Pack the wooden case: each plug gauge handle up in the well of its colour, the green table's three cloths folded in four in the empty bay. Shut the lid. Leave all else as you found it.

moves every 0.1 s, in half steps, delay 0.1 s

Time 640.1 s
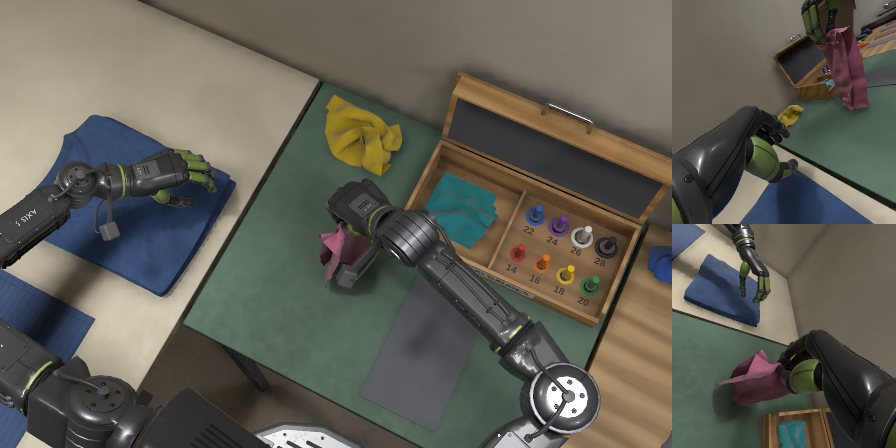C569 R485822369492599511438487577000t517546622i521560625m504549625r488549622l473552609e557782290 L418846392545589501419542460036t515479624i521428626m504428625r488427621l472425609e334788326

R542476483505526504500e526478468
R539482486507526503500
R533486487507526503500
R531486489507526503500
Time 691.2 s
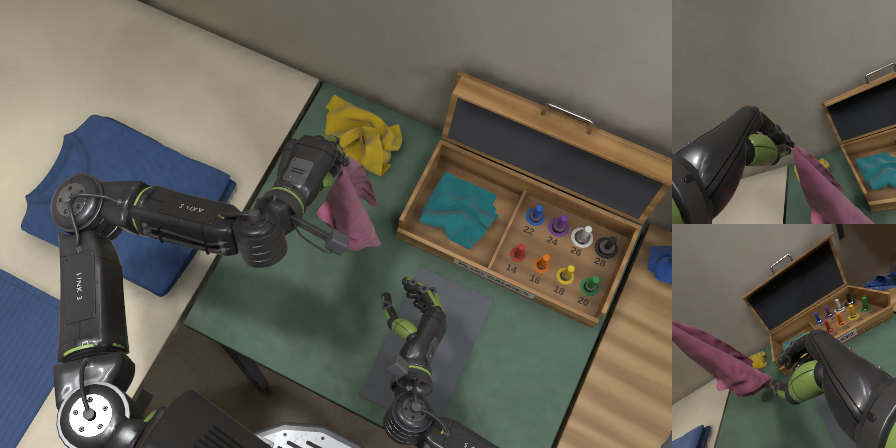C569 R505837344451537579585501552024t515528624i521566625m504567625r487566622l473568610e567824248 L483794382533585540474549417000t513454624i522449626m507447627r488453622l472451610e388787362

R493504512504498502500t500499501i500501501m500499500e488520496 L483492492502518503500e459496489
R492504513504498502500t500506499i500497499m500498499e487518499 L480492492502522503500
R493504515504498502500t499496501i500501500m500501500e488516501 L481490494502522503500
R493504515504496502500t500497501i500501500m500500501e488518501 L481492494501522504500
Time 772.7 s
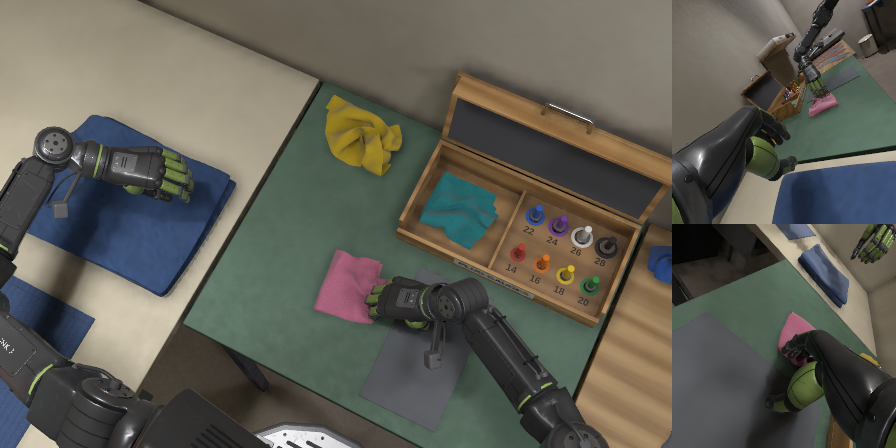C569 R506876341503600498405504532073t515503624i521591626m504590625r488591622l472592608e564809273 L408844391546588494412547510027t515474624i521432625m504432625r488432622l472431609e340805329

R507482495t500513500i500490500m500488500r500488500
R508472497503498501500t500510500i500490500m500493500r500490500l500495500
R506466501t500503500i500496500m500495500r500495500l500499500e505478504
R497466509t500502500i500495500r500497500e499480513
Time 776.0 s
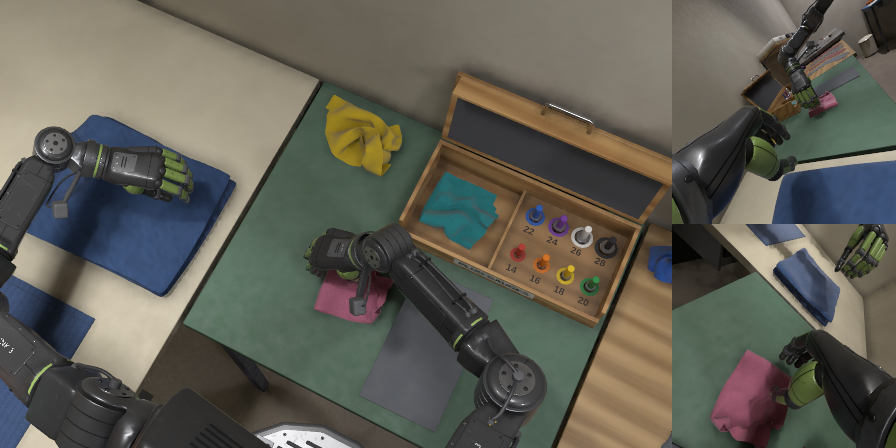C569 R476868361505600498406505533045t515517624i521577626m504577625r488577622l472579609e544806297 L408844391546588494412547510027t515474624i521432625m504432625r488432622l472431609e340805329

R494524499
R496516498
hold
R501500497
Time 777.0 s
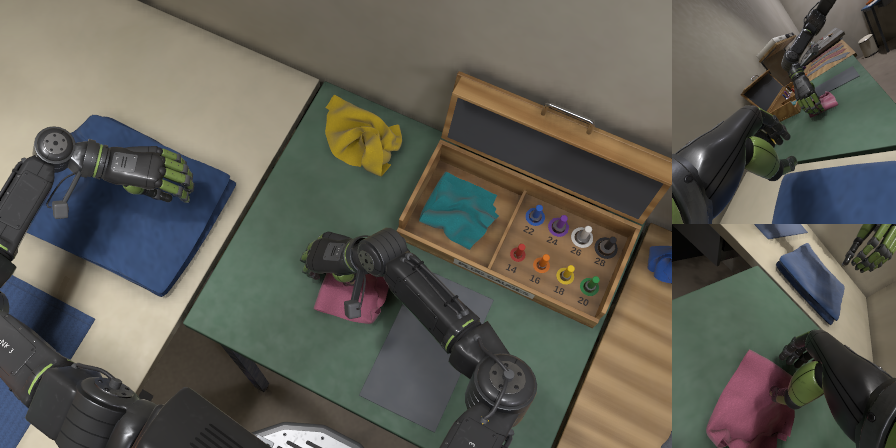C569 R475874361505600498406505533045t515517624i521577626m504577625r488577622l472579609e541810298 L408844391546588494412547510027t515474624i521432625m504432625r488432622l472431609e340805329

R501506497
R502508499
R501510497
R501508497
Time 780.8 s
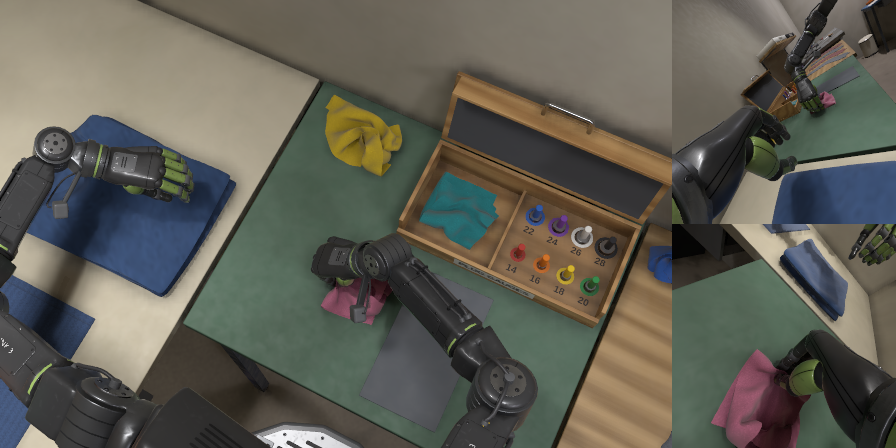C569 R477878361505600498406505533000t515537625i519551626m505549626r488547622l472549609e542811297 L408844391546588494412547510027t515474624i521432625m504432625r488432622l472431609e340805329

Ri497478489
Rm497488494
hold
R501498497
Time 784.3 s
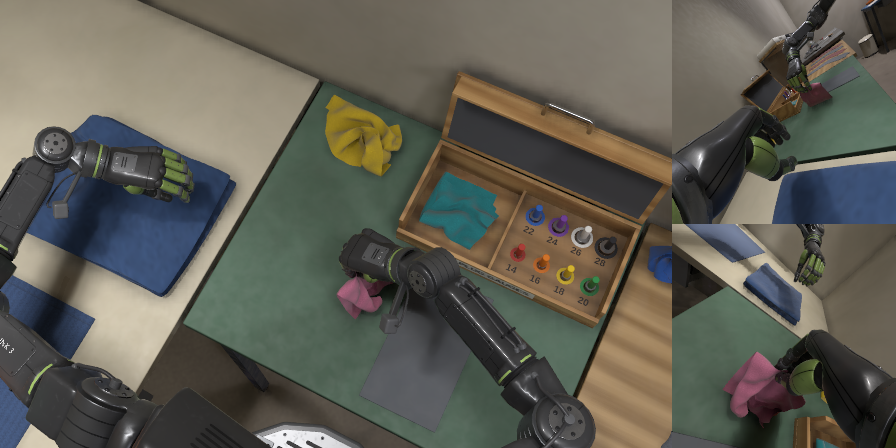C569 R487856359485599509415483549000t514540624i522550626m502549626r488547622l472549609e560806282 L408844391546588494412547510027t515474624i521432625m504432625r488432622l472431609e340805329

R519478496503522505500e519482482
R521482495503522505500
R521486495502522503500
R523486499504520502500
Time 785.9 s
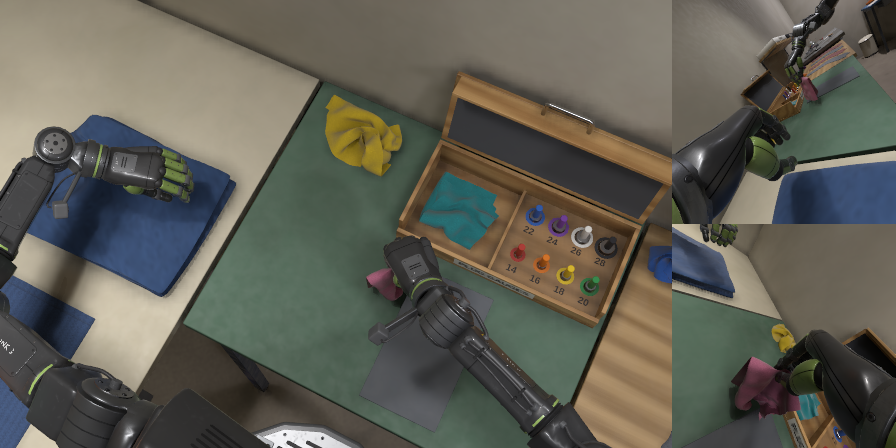C569 R505847359491596528466471589000t514540624i522550626m502549626r488547622l472549609e569807267 L408844391546588494412547510027t515474624i521432625m504432625r488432622l472431609e340805329

R518496502503522501500
R518498502503522501500
R518496502503522501500e497510499
R517498500503522501500e496510501
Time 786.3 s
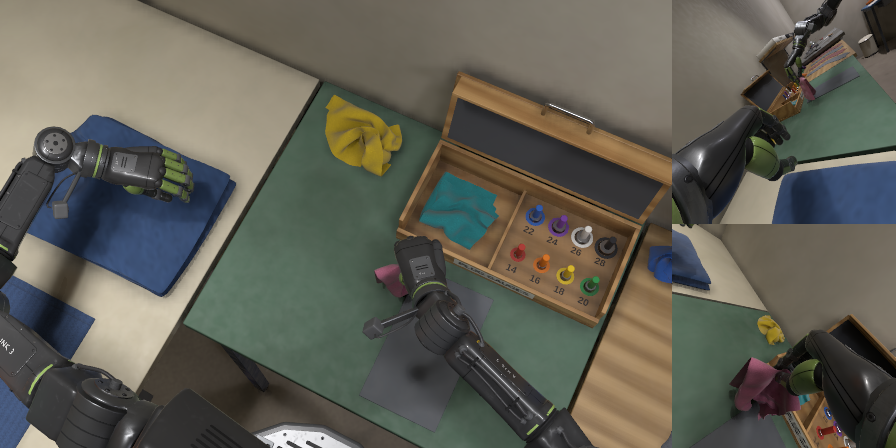C569 R508846360494595530480469593000t514540624i522550626m502549626r488547622l472549609e568811266 L408844391546588494412547510027t515474624i521432625m504432625r488432622l472431609e340805329

R517498500503522501500e494512502
R518500502503522501500
R518500502503522501500
R518500502503522501500
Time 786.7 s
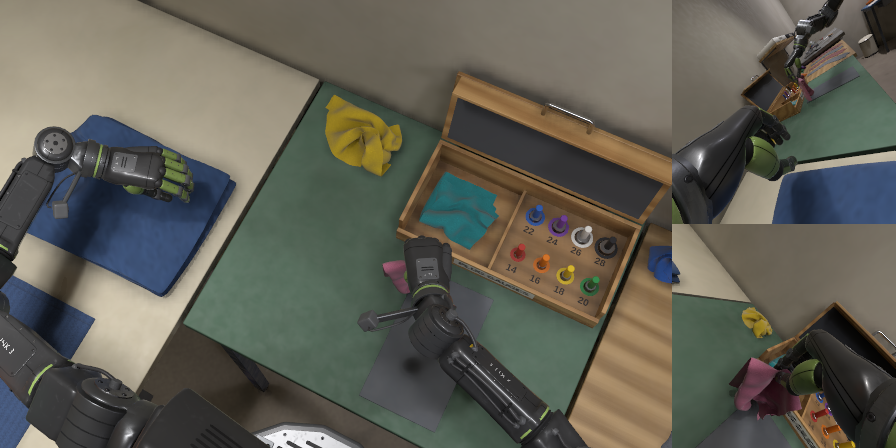C569 R513846361500594533497467594000t514540624i522550626m502549626r488547622l472549609e567813266 L408844391546588494412547510027t515474624i521432625m504432625r488432622l472431609e340805329

R517500503503522501500
R517500503504522499500
R517500503503522498500
R518500502502522499500
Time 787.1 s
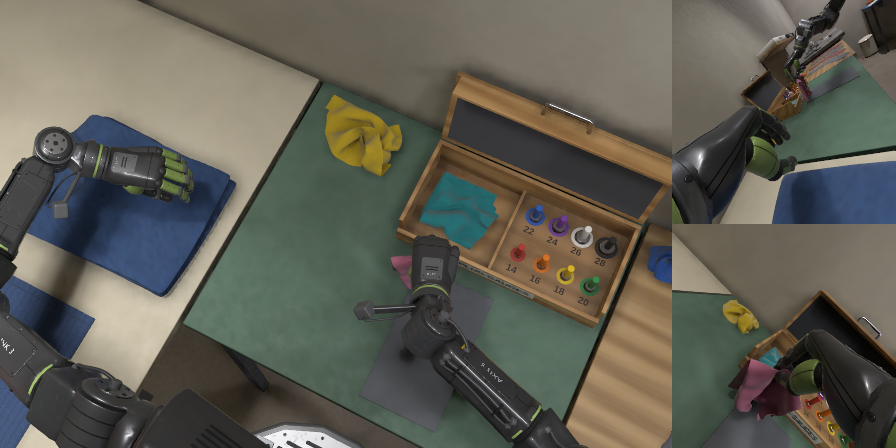C569 R516847362504594534511466593000t514540624i522550626m502549626r488547622l472549609e565817267 L408844391546588494412547510027t515474624i521432625m504432625r488432622l472431609e340805329

R518500505503522501500
R518500505503522501500
R517500503502522499500e488504518
R514500503502520499500
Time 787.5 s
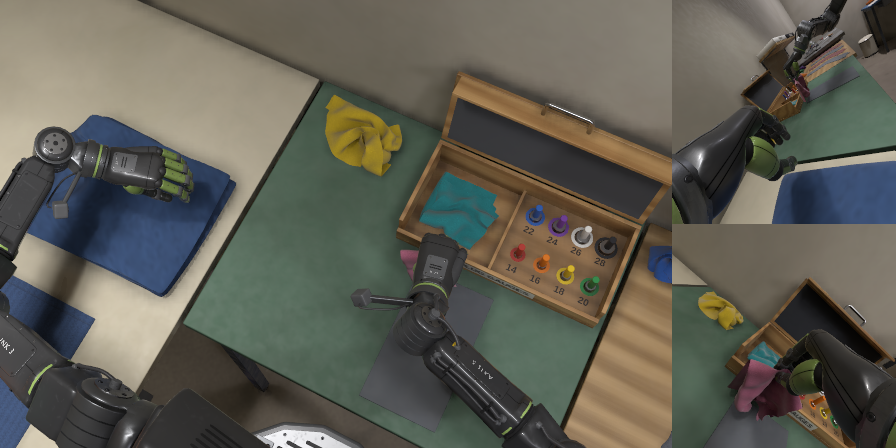C569 R521847364511593535528464589000t514540624i522551626m502549626r488547622l472549609e562820269 L408844391546588494412547510027t515474624i521432625m504432625r488432622l472431609e340805329

R513500501502518499500
R510498500502514499500
R507498500502510499500
hold
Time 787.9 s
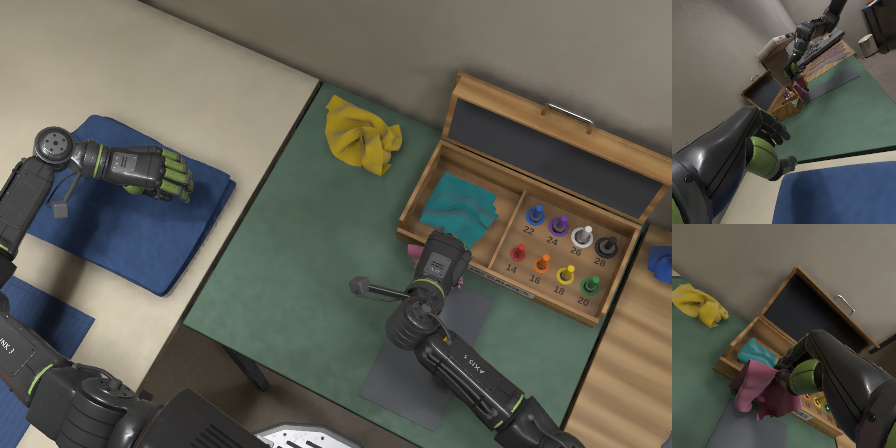C569 R524848365516593534540463584000t514540624i522551626m502549626r488547622l472549609e560820272 L408844391546588494412547510027t515474624i521432625m504432625r488432622l472431609e340805329

hold
hold
hold
hold
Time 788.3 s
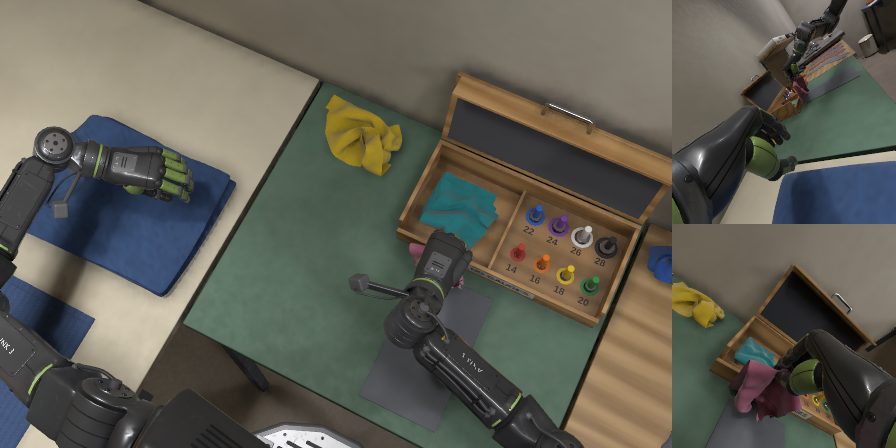C569 R524848365517593534541462583000t514540624i522551626m502549626r488547622l472549609e559821272 L408844391546588494412547510027t515474624i521432625m504432625r488432622l472431609e340805329

hold
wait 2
R503498501
R506500505
R507502510501500502500
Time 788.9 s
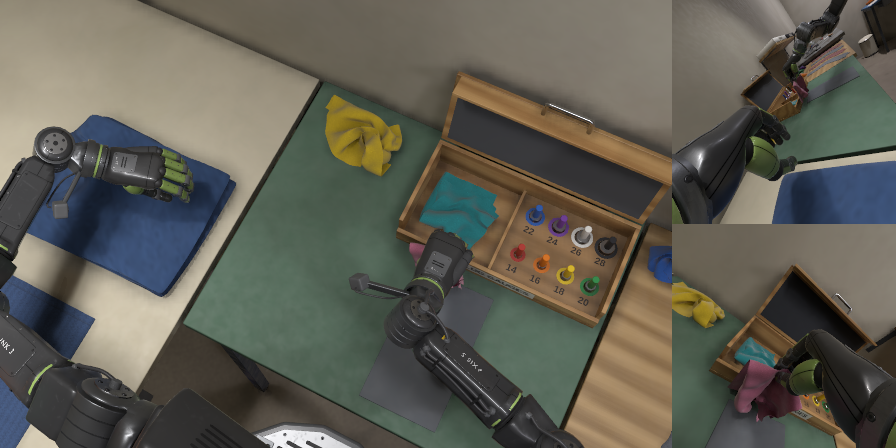C569 R524848365517593534541462583000t514540624i522551626m502549626r488547622l472549609e559821272 L408844391546588494412547510027t515474624i521432625m504432625r488432622l472431609e340805329

R507502514
R508504519
R511504519
R511504519502500499500
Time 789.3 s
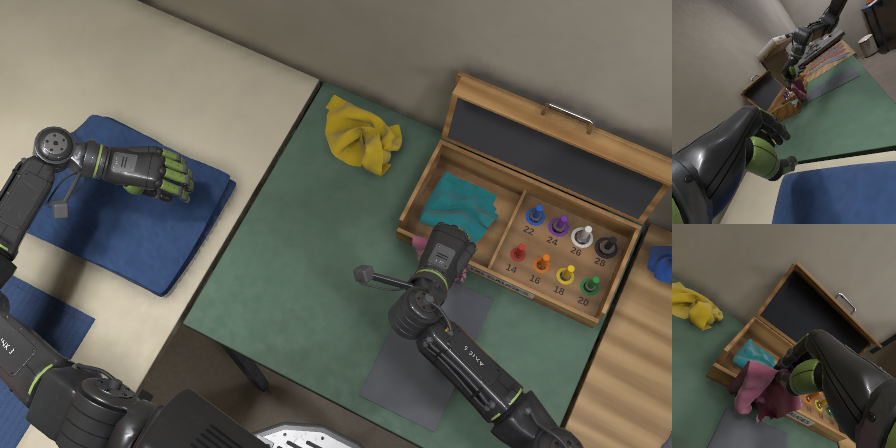C569 R526849369516593534541462583000t514540624i522551626m502549626r488547622l472549609e559821273 L408844391546588494412547510027t515474624i521432625m504432625r488432622l472431609e340805329

R510504522
R510506522
R511506519
R511506519502500499500
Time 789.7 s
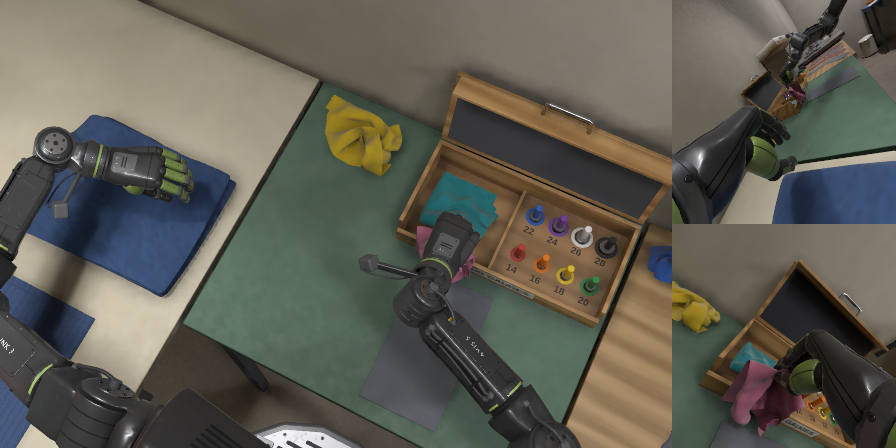C569 R528851375517592534541462583000t514540624i522551626m502549626r488547622l472549609e557821275 L408844391546588494412547510027t515474624i521432625m504432625r488432622l472431609e340805329

R511506519e495494511
R511508519
R511508519503500501500
R511510519
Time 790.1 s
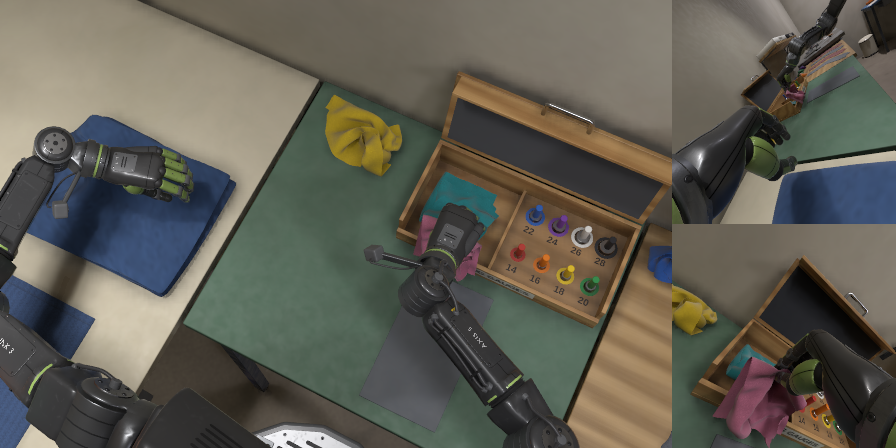C569 R530853380517592535541461583000t514540624i522551626m502549626r488547622l472549609e556820278 L408844391546588494412547510027t515474624i521432625m504432625r488432622l472431609e340805329

R511510519502500499500
R511508519
R511508519
R512508518
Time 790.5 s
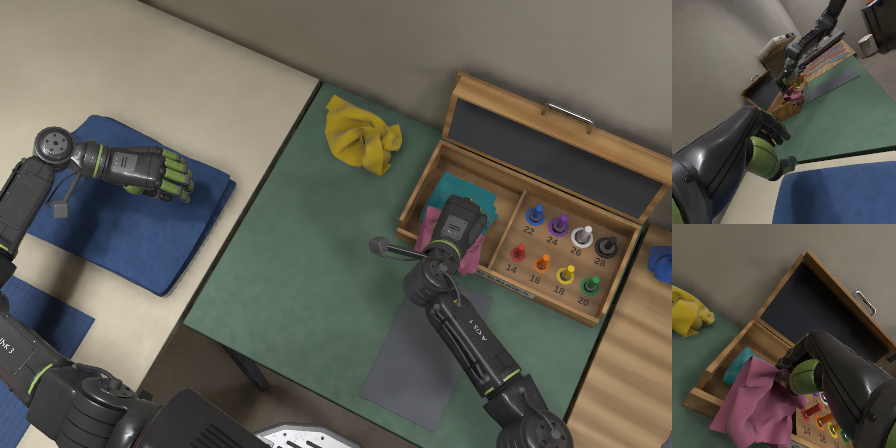C569 R532855384517592535541460582000t514540624i522551626m502549626r488547622l472549609e554821280 L408844391546588494412547510027t515474624i521432625m504432625r488432622l472431609e340805329

R512510518
R511510519
R510510518
R510510518502500499500
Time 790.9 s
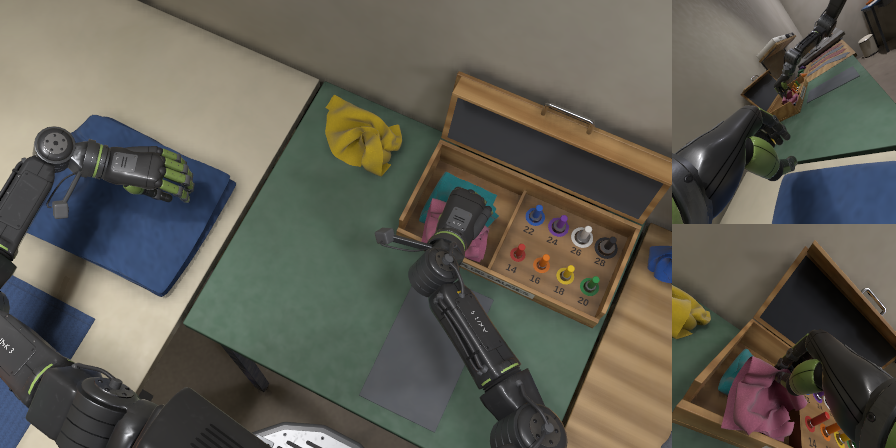C569 R535858389517592535541460582000t514540624i522551626m502549626r488547622l472549609e552821282 L408844391546588494412547510027t515474624i521432625m504432625r488432622l472431609e340805329

R512510518
R512510518
R511508517
R509508516e490494514
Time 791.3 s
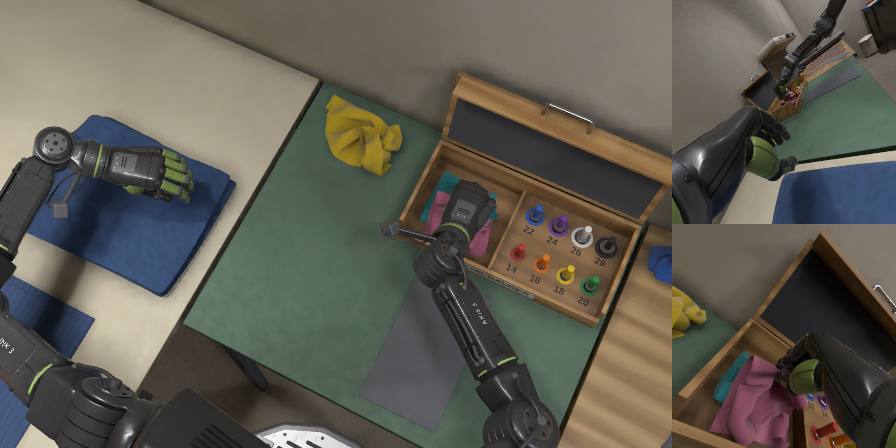C569 R537861394518592536541460582000t514540624i522551626m502549626r488547622l472549609e549821284 L408844391546588494412547510027t515474624i521432625m504432625r488432622l472431609e340805329

R509508513
R507504510
R505502507
hold
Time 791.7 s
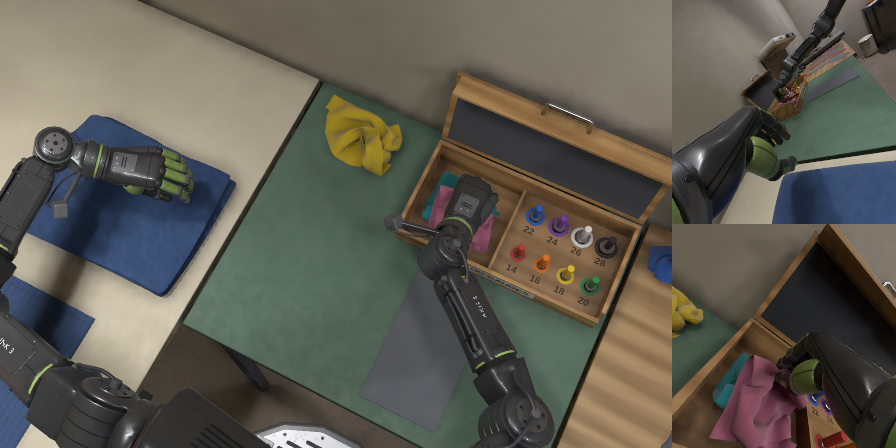C569 R539863397518592536541460582000t514540624i522551626m502549626r488547622l472549609e547821287 L408844391546588494412547510027t515474624i521432625m504432625r488432622l472431609e340805329

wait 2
R502500499
R502504499
R501508502
R502510503503500501500
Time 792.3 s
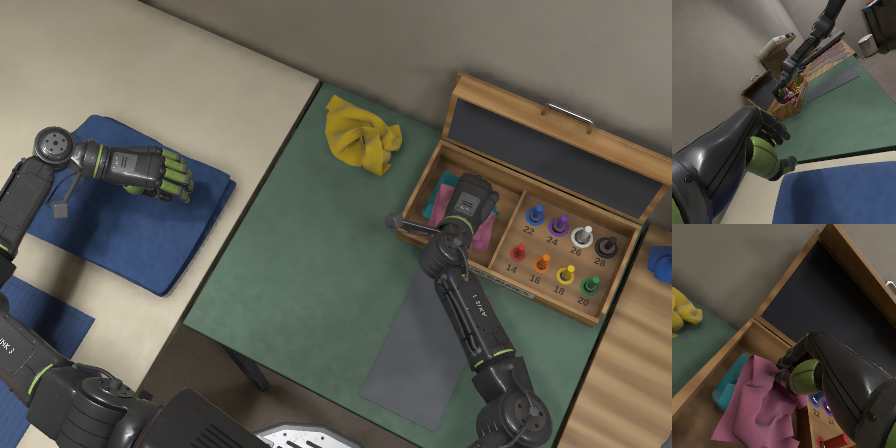C569 R539864398518592536540460582000t514540624i522551626m502549626r488547622l472549609e547821287 L408844391546588494412547510027t515474624i521432625m504432625r488432622l472431609e340805329

R502510503
R501508502
R501506502
R503506501
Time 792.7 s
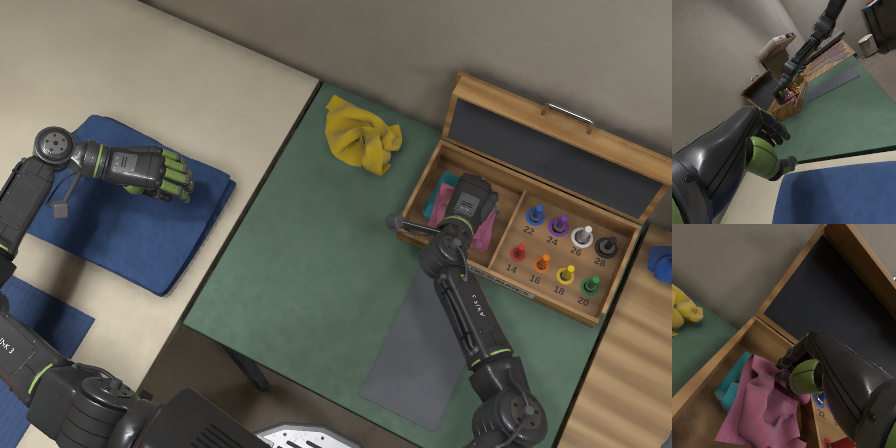C569 R539866399518591537541459582000t514540624i522551626m502549626r488547622l472549609e545822288 L408844391546588494412547510027t515474624i521432625m504432625r488432622l472431609e340805329

hold
hold
hold
hold
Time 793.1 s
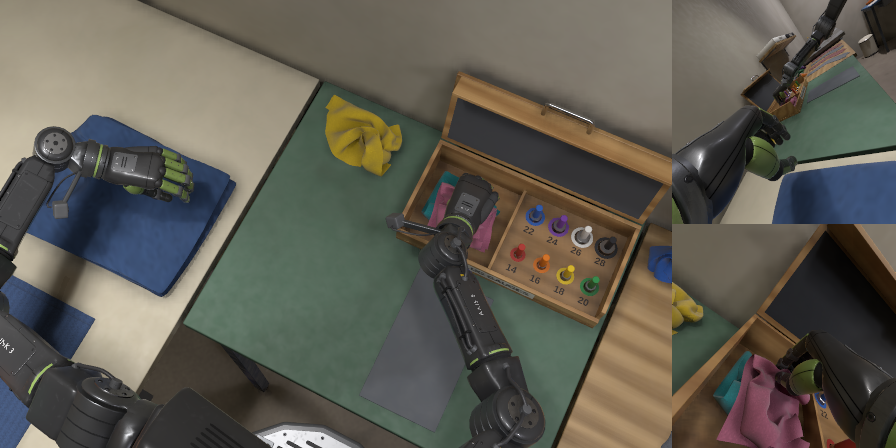C569 R539867399518591537541459582000t514540624i522551626m502549626r488547622l472549609e545822288 L408844391546588494412547510027t515474624i521432625m504432625r488432622l472431609e340805329

Rt505531484i497481491m503492495r500502500l500501500
R502498499t503515493i498494497m502500498r499509500l499506500
R504498502498502501500t501495499i499510500m501511500r500516500l500516500
R502496503t501488501i500514500m501515500r500513500l500516500
R502496503498500501500t501485501i500515499m501514499r501508499l501511500
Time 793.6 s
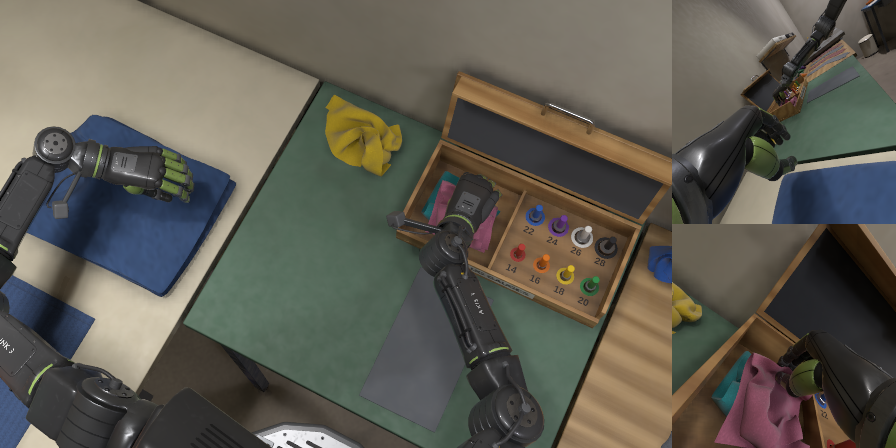C569 R540867400518592536541460582000t515540623i521555626m503555625r487558622l471559610e544822289 L408844391546588494412547510027t515474624i521432625m504432625r488432622l472431609e340805329

R502496503t500489501i500509499m501509500r500506500l501506500
R504496502498500501500t500496500i500503500
R504496502i500499500m500501500
R504496502497500499500t500501500
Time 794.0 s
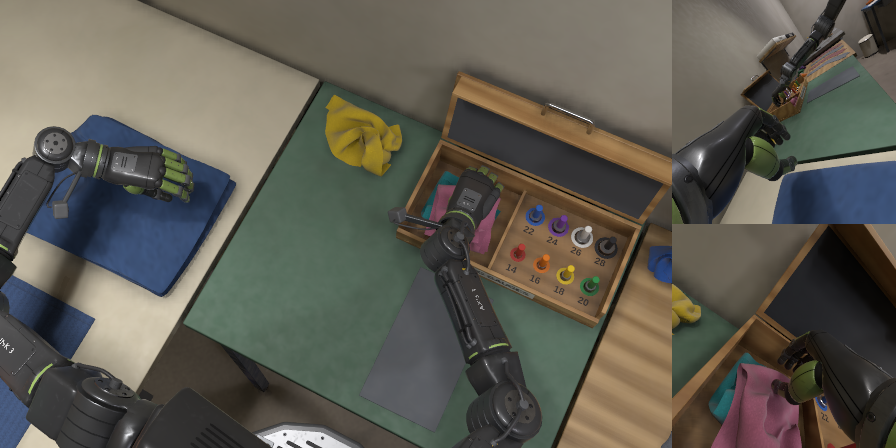C569 R540867401517592535542461582025t515527624i521567625m504566625r487566622l473568610e543821290 L408844391546588494412547510027t515474624i521432625m504432625r488432622l472431609e340805329

R504498502i500499500m500499500
R501498502
R500498500
R502496499
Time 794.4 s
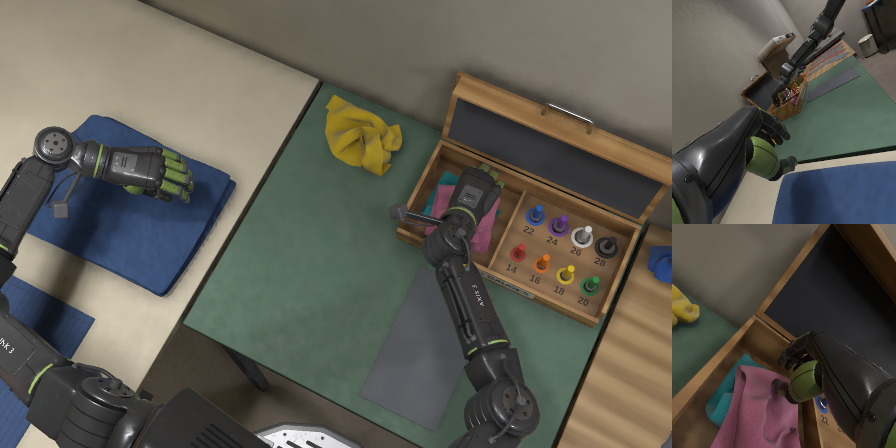C569 R541867402517593534541462583023t515528624i521566625m504566625r487566622l473568610e542820291 L408844391546588494412547510027t515474624i521432625m504432625r488432622l472431609e340805329

hold
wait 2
R501490497t500496500i500504500m500505500r500504500l500505500
R501482494
R502474492504498499500
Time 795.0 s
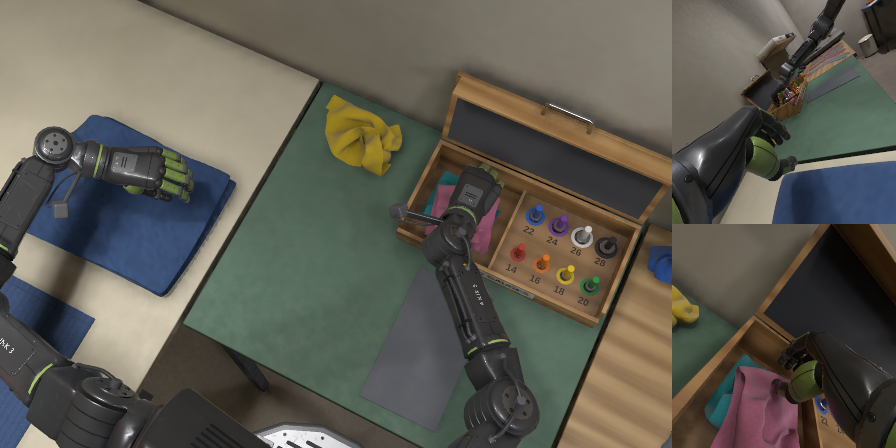C569 R541867402517593534541462583024t515527624i521566625m504566625r487567622l473569610e542820291 L408844391546588494412547510027t515474624i521432625m504432625r488432622l472431609e340805329

R502470489506496498500
R505472482506496498500
R504474478504494499500e528492481
R505476472504492499500e532490476
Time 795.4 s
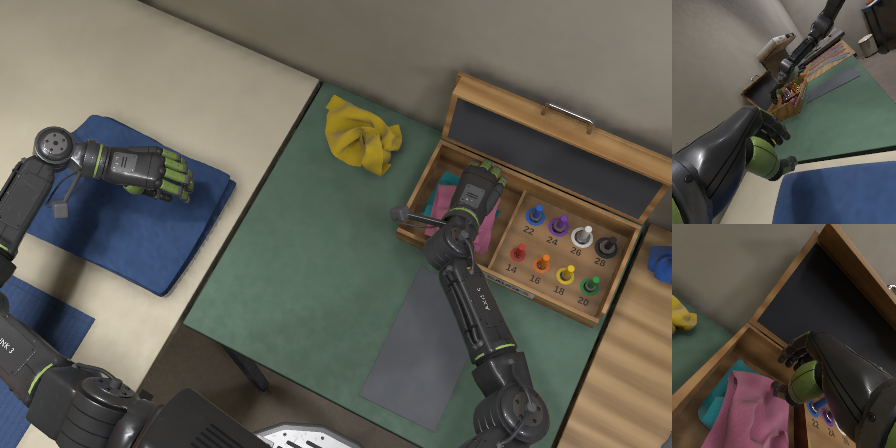C569 R541861401517591537539459582031t515524624i521570625m504570625r487570622l473573610e547820288 L408844391546588494412547510027t515474624i521432625m504432625r488432622l472431609e340805329

R505476472506490498500
R504480471505490497500
R505482472503490498500
R506484477503490501500
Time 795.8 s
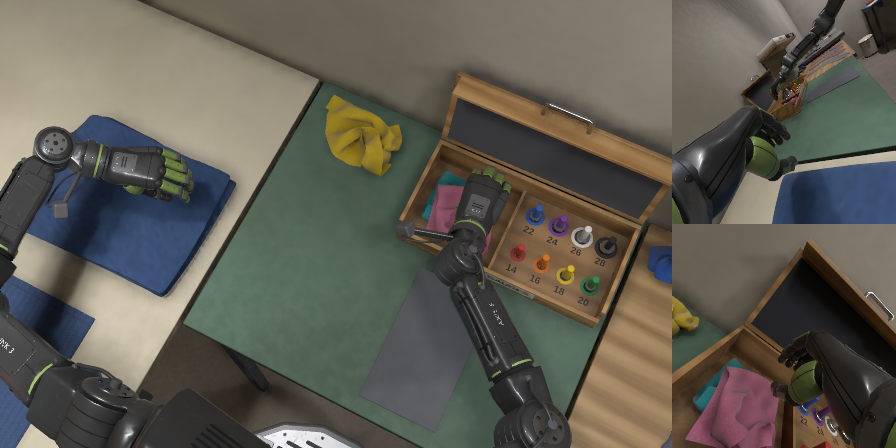C569 R542856395516589542533455583031t515524624i521570625m504570625r487570622l473573610e554818282 L408844391546588494412547510027t515474624i521432625m504432625r488432622l472431609e340805329

R505488482503494501500
R502492489
hold
R501498497
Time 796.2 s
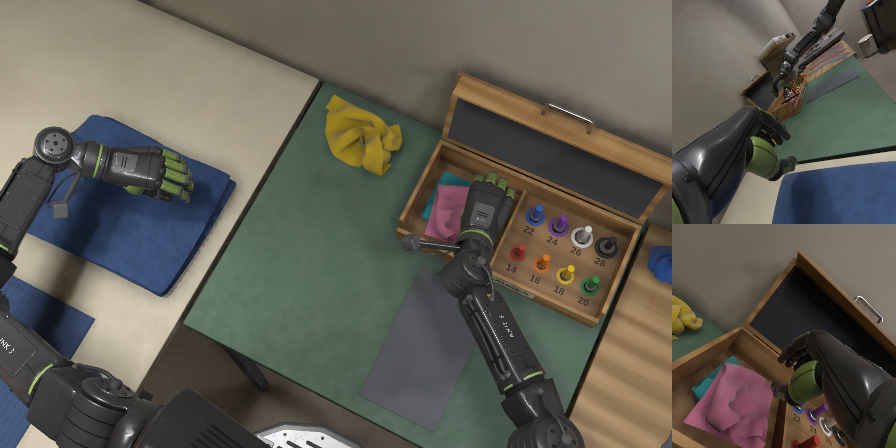C569 R543854392515588544529453584031t515524624i521570625m504570625r487570622l473573610e557818278 L408844391546588494412547510027t515474624i521432625m504432625r488432622l472431609e340805329

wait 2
R501500494
R500500493
R498502489
R497504488502502499500
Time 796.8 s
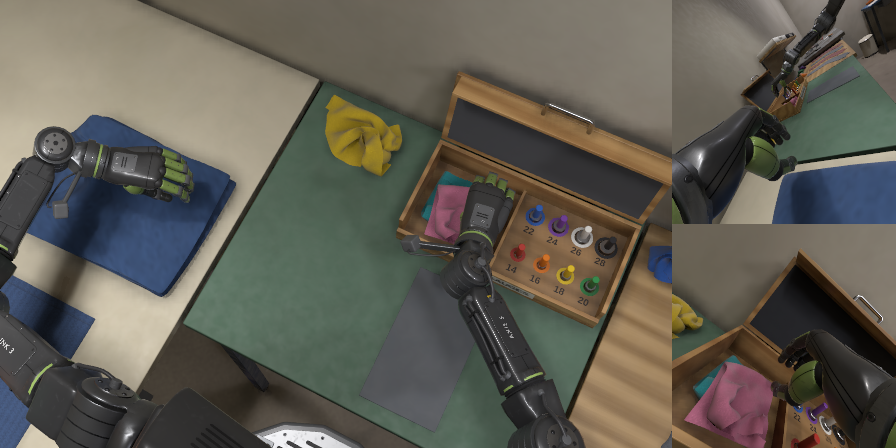C569 R543854391515589544529454584031t515524624i521570625m504570625r487570622l473573610e557818278 L408844391546588494412547510027t515474624i521432625m504432625r488432622l472431609e340805329

R495506486
R494506485500504500500
R496508483500504500500
R496508483500504500500
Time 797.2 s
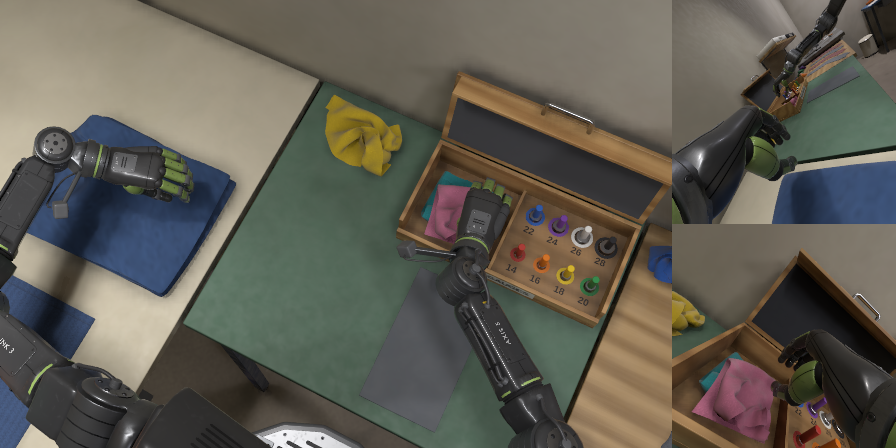C569 R541856389516588544530453583031t515524624i521570625m504570625r487570622l473573610e557820276 L408844391546588494412547510027t515474624i521432625m504432625r488432622l472431609e340805329

R496508483
R494508485500502500500
R494510485500504500500
R494510487500504500500
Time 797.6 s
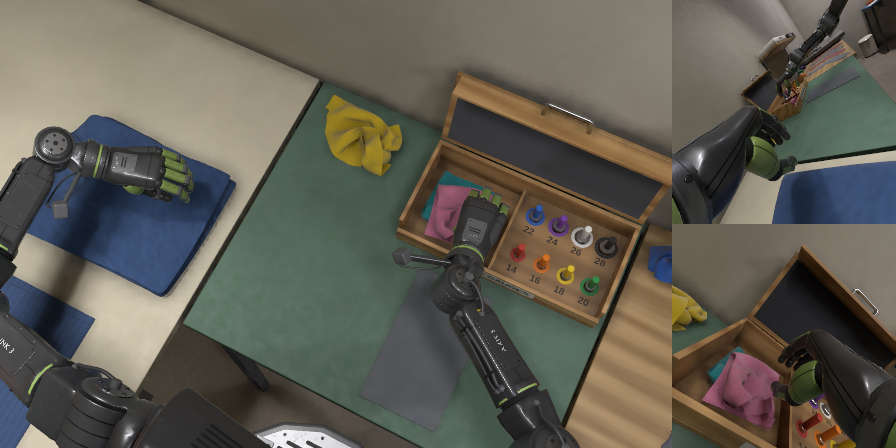C569 R540858386517588544532453582031t515524624i521570625m504570625r487570622l473573610e557822274 L408844391546588494412547510027t515474624i521432625m504432625r488432622l472431609e340805329

R495512489
R498514489500504500500
R499516491
R497514495502504499500
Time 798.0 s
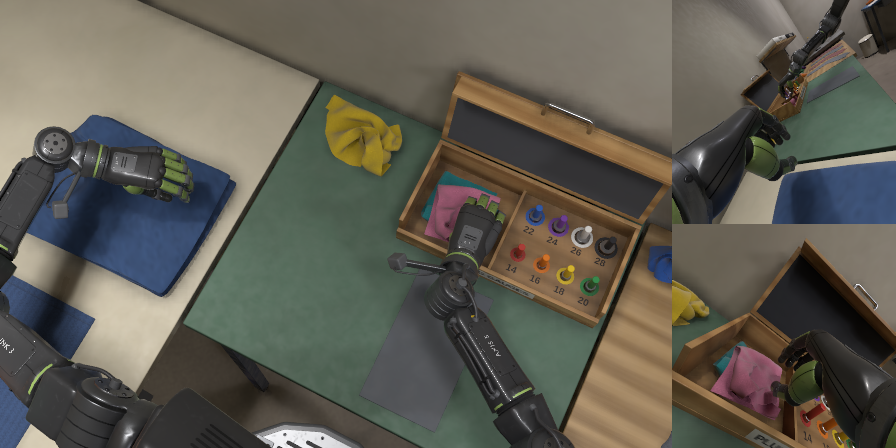C569 R539861384518588543534453581031t515524624i521570625m504570625r487570622l473573610e556825273 L408844391546588494412547510027t515474624i521432625m504432625r488432622l472431609e340805329

R495514496e493504507
R492512498500502500500
R488506501500502500500
R484504501500502500500
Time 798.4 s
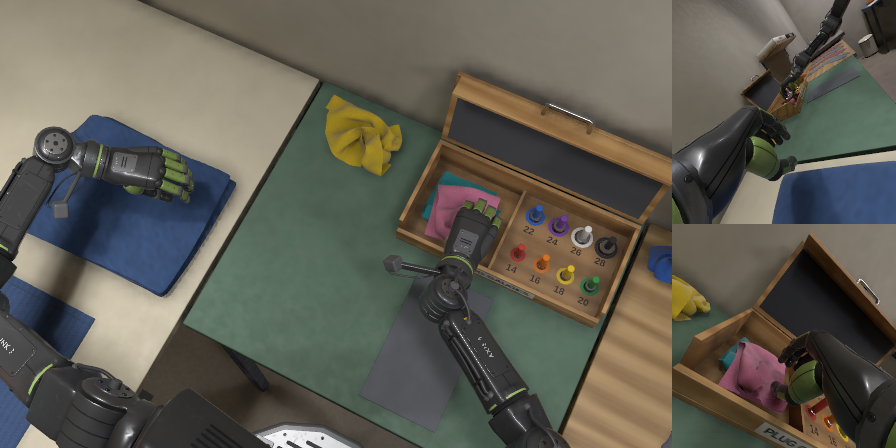C569 R538864384520588543536453580031t515524624i521570625m504570625r487570622l473573610e555826274 L408844391546588494412547510027t515474624i521432625m504432625r488432622l472431609e340805329

R483500504500502500500
R485500506500504500500
R483500504
R485500503
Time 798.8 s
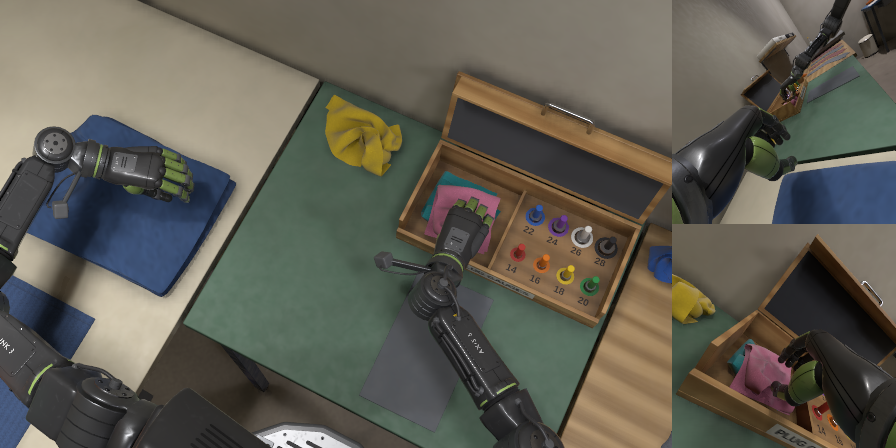C569 R534865385520588543537453580031t515524624i521570625m504570625r487570622l473573610e552827276 L408844391546588494412547510027t515474624i521432625m504432625r488432622l472431609e340805329

R485500503
R485500503500502500500
R485500503
R483500504
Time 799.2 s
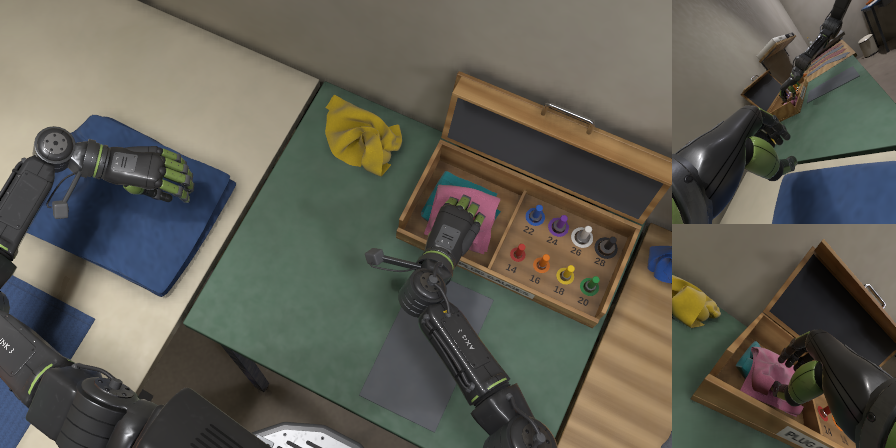C569 R531866386521588542538453580031t515524624i521570625m504570625r487570622l473573610e549829278 L408844391546588494412547510027t515474624i521432625m504432625r488432622l472431609e340805329

R483502504
R483502504
R483500504
R486500505
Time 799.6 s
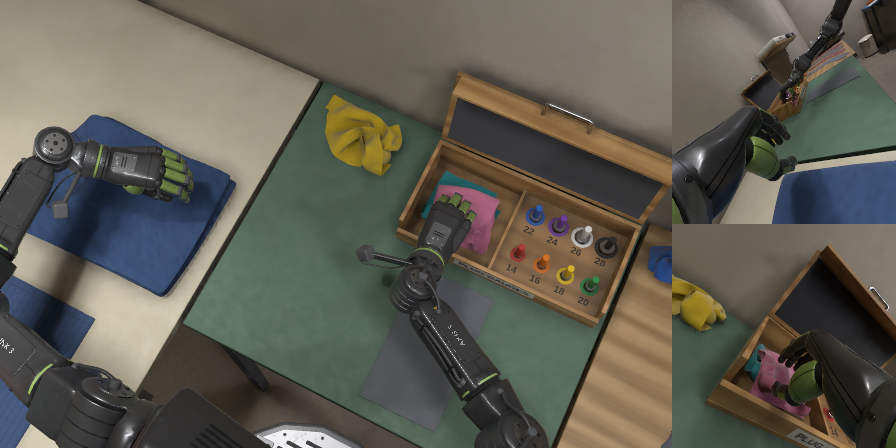C569 R527867388521588542538453579031t515524624i521570625m504570625r487570622l473573610e546829280 L408844391546588494412547510027t515474624i521432625m504432625r488432622l472431609e340805329

R486502505
R485502503
R487500502
R487500502
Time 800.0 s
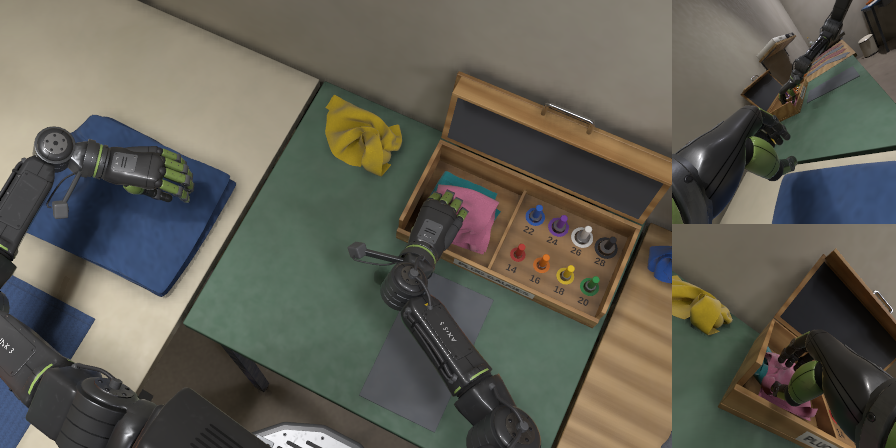C569 R524867389521588542538453579031t515524624i521570625m504570625r487570622l473573610e544830282 L408844391546588494412547510027t515474624i521432625m504432625r488432622l472431609e340805329

R489500502e492496510
R494500499
hold
hold
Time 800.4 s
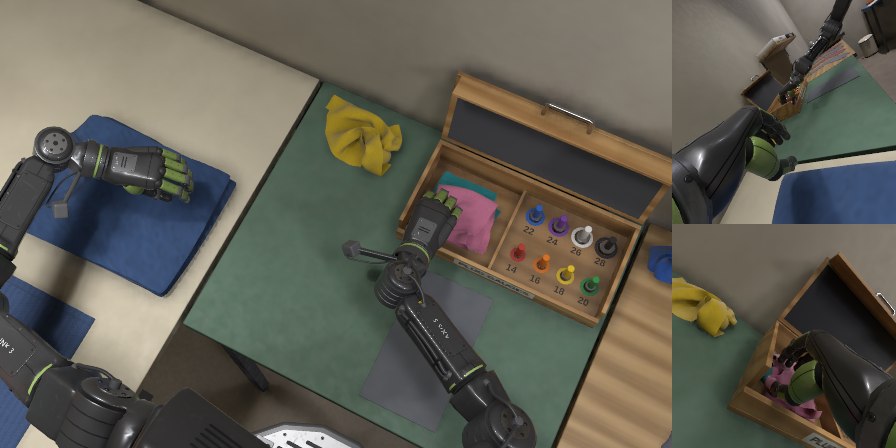C569 R522868390521588542538453579031t515524624i521570625m504570625r487570622l473573610e542830284 L408844391546588494412547510027t515474624i521432625m504432625r488432622l472431609e340805329

hold
hold
R499490498
R497482499501502502500
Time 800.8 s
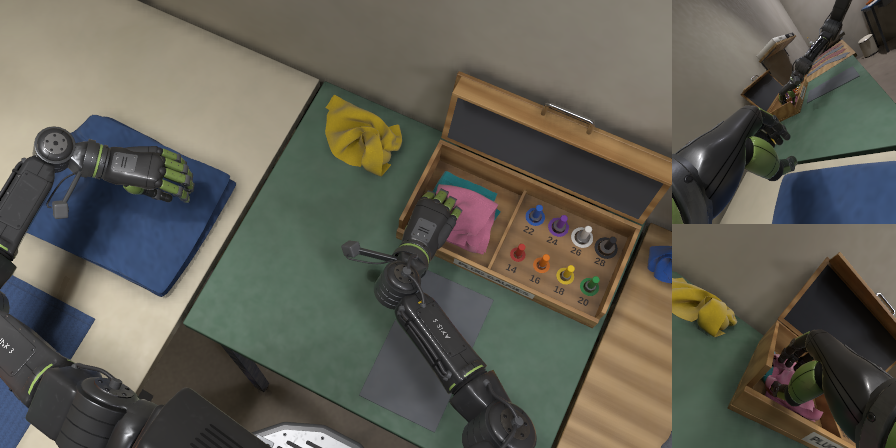C569 R521868390521588542538453579031t515524624i521570625m504570625r487570622l473573610e542830284 L408844391546588494412547510027t515474624i521432625m504432625r488432622l472431609e340805329

R497474499
R497468499
R498462497
R500458493
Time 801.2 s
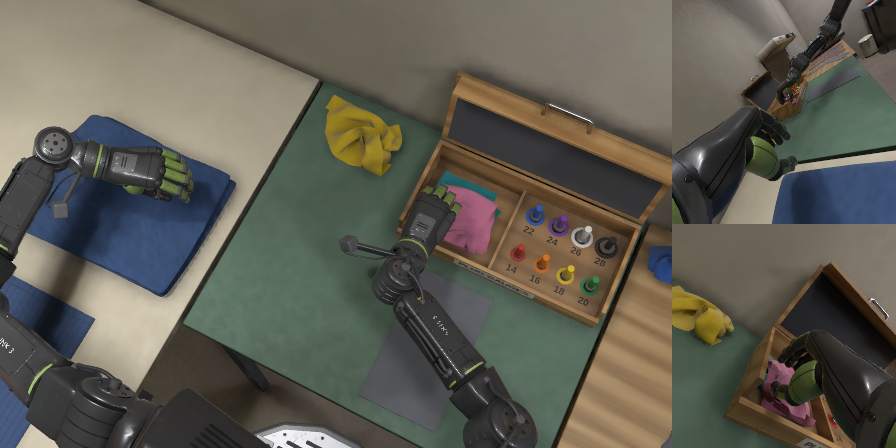C569 R520862390521588542539453579031t515524624i521570625m504570625r487570622l473573610e543829285 L408844391546588494412547510027t515474624i521432625m504432625r488432622l472431609e340805329

R507456488
R510456486e521480498
R513464479500498500500
R518472473500496500500
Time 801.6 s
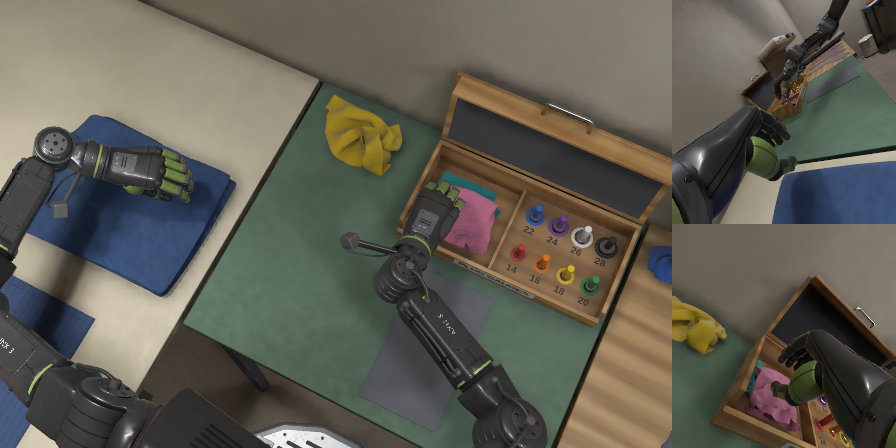C569 R522853388521588543539453579031t515524624i521570625m504570625r487570622l473573610e546826284 L408844391546588494412547510027t515474624i521432625m504432625r488432622l472431609e340805329

R522478468
R524484464500496500500
R526488463500494500500
R527488465500494500500
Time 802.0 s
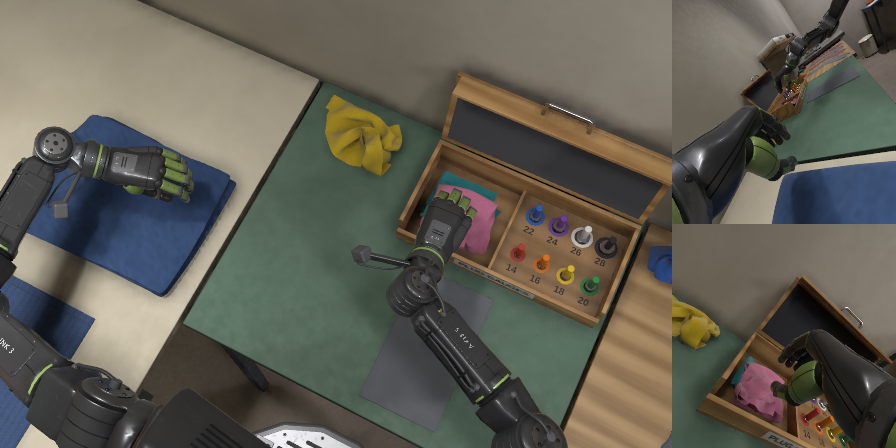C569 R526849381520588543537453580031t515524624i521570625m504570625r487570622l473573610e552824279 L408844391546588494412547510027t515474624i521432625m504432625r488432622l472431609e340805329

R527488465
R526488463500496500500e532486466
R526488463500494500500
R527488465500494500500
